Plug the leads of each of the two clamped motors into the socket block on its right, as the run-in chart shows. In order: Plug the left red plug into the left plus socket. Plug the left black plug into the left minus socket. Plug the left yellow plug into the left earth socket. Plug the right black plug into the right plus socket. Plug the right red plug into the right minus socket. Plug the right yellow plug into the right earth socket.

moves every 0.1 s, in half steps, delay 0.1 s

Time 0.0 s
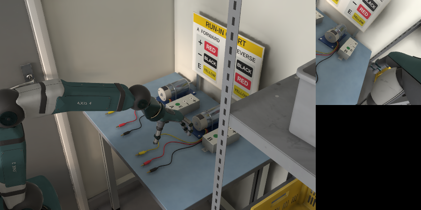C538 R503710483500600500591500541096t515488623i521606624m504606625e399639433

hold
R500494500
R500480500e500482500
R500464500e500464500
R500452500e500454500
R500450500e500456500
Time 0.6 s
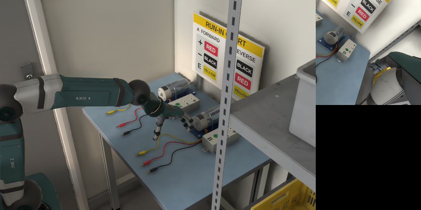C538 R503703483500600500591500541096t515488623i521606624m504606625e399633433

R500452500e500458500
R500462500e500458500
R500476500e502462502
hold
hold
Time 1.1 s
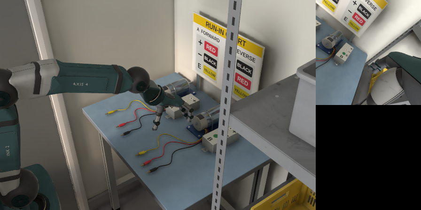C538 R503695483500600500591500541096t515488623i521606624m504606625e399623433

hold
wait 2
Rm500499500
Ri498500500m500488501
Ri496500500m500457488
Ri495500500m501442464
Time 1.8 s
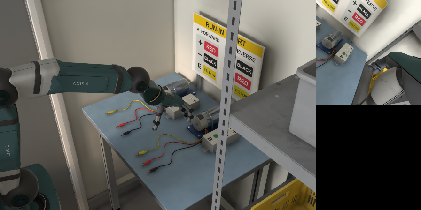C538 R503695483500600500591500541096t515488623i520606624m504599626e399623433

Rm502455454
Ri498500500m502478464
hold
Rm500498493
Rm500500495
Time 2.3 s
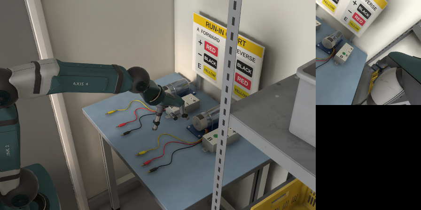C538 R503695483500600500591500541071t515488623i516605624m506544579e399623433

R498508486494496503500t500510501i499489501
R495526458483490509500t500512501
R490540431474484515500t500513501i500487501
R485544413469478520500t500510497i500494499
R481542404468472524500t500505499i500494497
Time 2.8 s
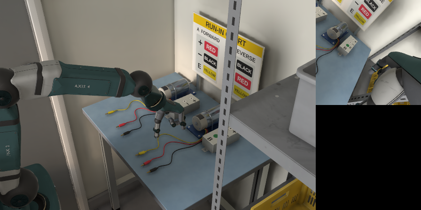C538 R501701473493599486587513548052t515500624i515592625m506544574e401624433

R476540399468466526500t500505498i500496499
R474538395470462527500t500509501i500491500m500500498
R469532392473458529500t500501498i500500498m500499500
R468528394477454530500t500503501i500496499m500499500
R464524399483450531500t501507501i501492499m500500497
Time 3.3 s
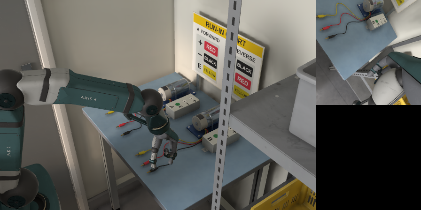C538 R494710448482589458564543564039t515510623i515583624m506544573e405624432

R463520405489450530500t500497499i500503499m500500501
R460516411493452530500t500499500i500501500m500500501
R462512423499456529500t500503499i500498499m500500499
R466510433502460526500t500509500i500491499m500500497
R473508452503470520500t500507500i500493499
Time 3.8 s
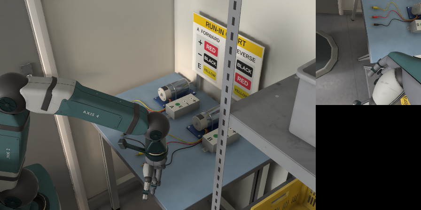C538 R483715422482579441515561578035t516512623i516581622m506543573e409625428

R486504478502484512500i500498500m500500497
R496500499t500500501m500500497
Rt500499500i500502500m500500497
Ri500501500m500500497
Rm500500497
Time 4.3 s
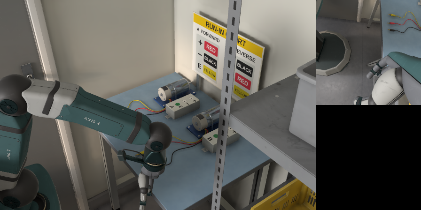C538 R481716417483579441502561580029t516516623i516577622m506543568e410625428

Rm500500497
Rm500500497 B500500504
Rm500501498 B500500512
Rm500501498 B500500523
Rm500501499 B500500533
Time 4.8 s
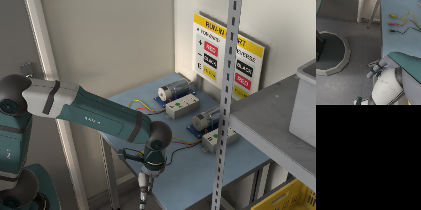C538 R481716420484579440500561580030t516516623i516578622m506544564e410625429

B500500543
R500500502 B500500551
B500500558
B500500564
B500500570
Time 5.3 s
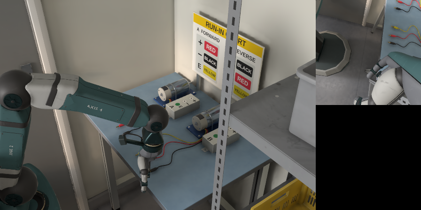C538 R479716439495579438486561578030t516516623i516578622m506545563e408625436

B500500575
B500500579
B500500582
R498500500 B500500583
B500500583
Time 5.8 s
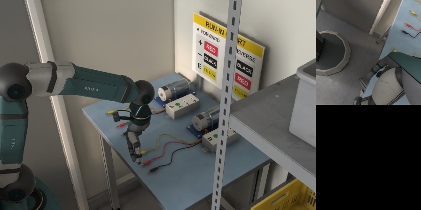C538 R471716468513579439464561571030t516516623i516578622m506545563e402625444

B500500582
B500500579
B500500575
B500500570
B500500564
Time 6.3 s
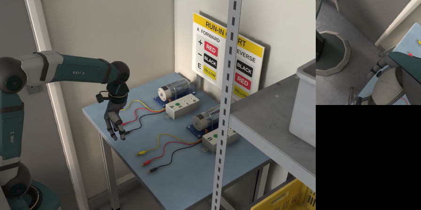C538 R453716493530579446445561558030t516516623i516578622m506545563e395625451

R502500500 B500500558
B500500550
B500500541
B500500532
R502500498 B500500522
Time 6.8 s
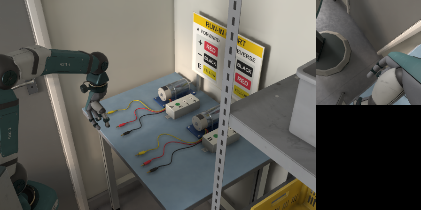C538 R439716506539579452436561547030t516516623i516578622m506545563e391625454

B500500512
B502500505
R502500500 B510500504
B522500507
B534500511
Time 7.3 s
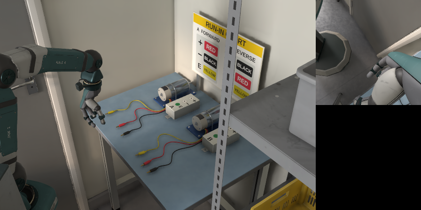C538 R436715511541579454434560544030t516516623i516578622m506545563e389625459

B544501515
B553501519
B560501520
B565501522
B566501524
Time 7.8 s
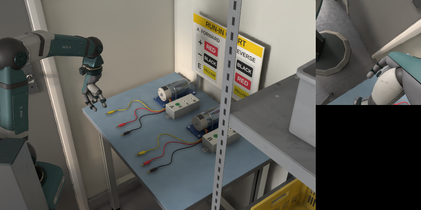C538 R433716542544579457431561540030t516516623i516578622m506545563e390625488

B565501523
B562501522
B557501521
B550501518
B540501514
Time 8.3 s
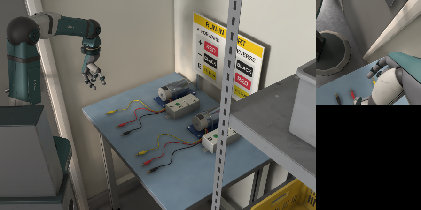C538 R427716579547579460428561534030t516516623i516578622m506545563e388625521

B529500509
B517500505
hold
hold
hold
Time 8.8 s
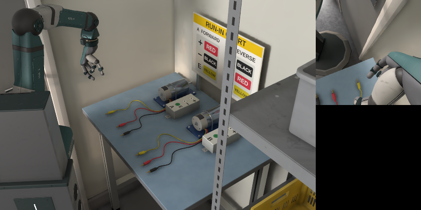C538 R424716591548579462427561532030t516516623i516578622m506545563e388625529

hold
hold
hold
R516518485496496503500
R532538472491494508500
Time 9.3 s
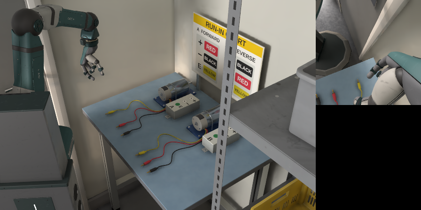C538 R424716590549579462427560532030t516516623i516578622m506545563e388626530

R541546467490492510500
R541546467492492510500
R540548463492492512500
R540550463492494512500
R540550463492494514500
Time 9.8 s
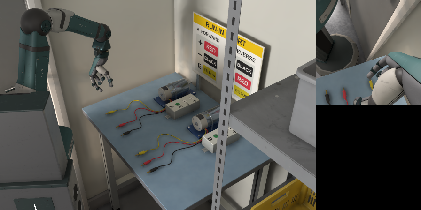C538 R436729580544580458419555521030t516516623i516578622m506545563e396628535

R540552463492494514500
R542554462494494515500
R544556460494494515500
R544556458495494517500
R545556458497494519500
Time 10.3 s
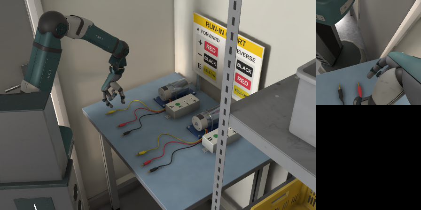C538 R447743569534583455411544514030t516516623i516578622m506545563e410635541

R547560457497496519500
R545562458499496518500
R537566465501496516500
R526564475500498510500
R518546477501504504500
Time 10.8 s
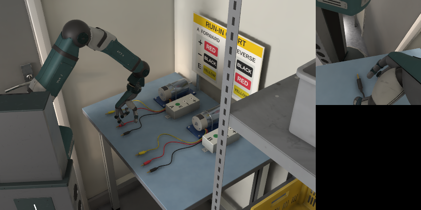C538 R459760558521587455405529510030t516516623i516578622m506545563e427646545

R517524471500510500500
R524510461500514500500
R530500460500516500500
R520480474
R504464499
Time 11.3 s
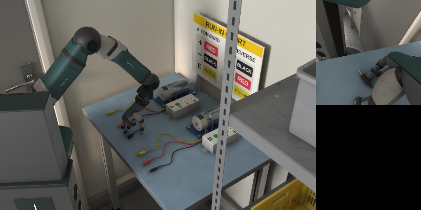C538 R465765548515587453406527520030t516516623i516578622m506545563e432648540

R482468536500490498500
R467482569500478500500
R459494582500472500500
R459500582500474500500
R464508573500476500500
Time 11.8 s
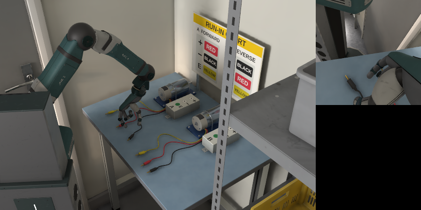C538 R459759562523587457404528505030t516516623i516578622m506545563e424646548

R470518560500480500500
R487528531
R505530495500500500500
R521520468500508502500
R529508454500514500500
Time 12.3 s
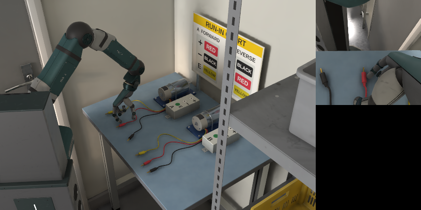C538 R455765571527587458404528496030t516516623i516578622m506545563e424650553

R534500451502516500500
R535496457500516500500t500499500
R525484471500512500500i500501500
R509472492t500498500
R484470527500492498500t500499500m500500501
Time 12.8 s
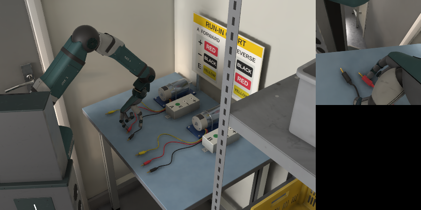C538 R463763561521587456404527508031t515515623i516578622m506545563e428648547

R463478559500482500500t500501500i500499500
R452490575498476500500m500501500
R450496578500474500500
R452500575500474500500m500500499
R454500573500474500500
